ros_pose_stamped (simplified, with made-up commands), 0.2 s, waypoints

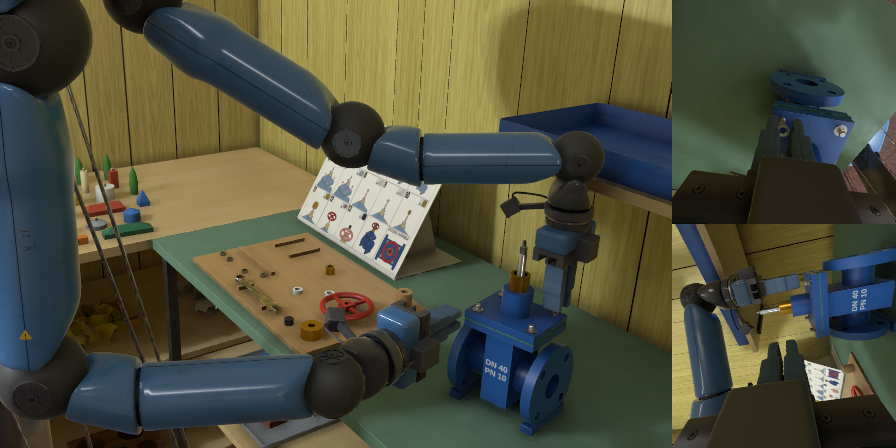R 521 -16 1001, 68 73 0, 0 0 -100, 7. L 704 111 971, 1 0 -100, -68 -73 0, 14. Base. Camera 373 -938 1497, 0 93 -37, 100 1 2
right_pose: {position: {x: 0.5207, y: -0.0160, z: 1.0014}, orientation: {x: -0.658, y: 0.257, z: -0.260, w: 0.658}}
right_gripper: {position: 0.0070}
left_pose: {position: {x: 0.7038, y: 0.1114, z: 0.9706}, orientation: {x: -0.930, y: 0.366, z: -0.002, w: 0.001}}
left_gripper: {position: 0.0141}
base: {forward: 0.0000, left: 0.0000, turn_left: 0.000}

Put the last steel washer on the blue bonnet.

right_pose: {position: {x: 0.5208, y: -0.0159, z: 1.0015}, orientation: {x: -0.658, y: 0.257, z: -0.260, w: 0.658}}
right_gripper: {position: 0.0085}
left_pose: {position: {x: 0.7039, y: 0.1116, z: 0.9704}, orientation: {x: -0.930, y: 0.366, z: -0.002, w: 0.001}}
left_gripper: {position: 0.0110}
base: {forward: -0.0001, left: 0.0001, turn_left: -0.001}
